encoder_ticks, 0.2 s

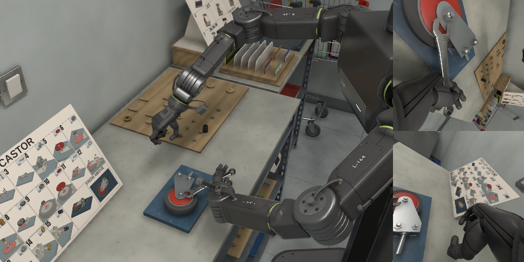R joints 82 30 -101 81 61 -42 40, 625 -82 141, 0 0 -100, 90 43 0, 15, tips 14 20 91, 14 59 91, 5 36 62, -9 34 56, -18 33 50. L joints 55 33 -94 75 -27 42 -131, 456 -18 90, -32 -92 22, -26 31 92, 0, tips 13 -55 97, 19 -41 103, 4 -33 101, -8 -35 48, -18 -35 44. Torso joints 840. Base. Camera 580 904 938, -4 -79 -61, -100 5 0
2978,2388,895,2969,2740,1568,2508,15,14,20,91,14,59,91,5,36,62,-9,34,56,-18,33,50,2670,2420,976,2903,1743,2522,560,0,13,-55,97,19,-41,103,4,-33,101,-8,-35,48,-18,-35,44,840,0,0,2048

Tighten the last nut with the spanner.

2978,2388,895,2969,2740,1568,2508,15,13,20,90,14,59,92,5,36,62,-9,34,55,-18,33,50,2677,2412,973,2888,1737,2546,555,0,13,-42,103,20,-44,104,5,-39,104,-8,-35,50,-18,-35,45,840,0,0,2048
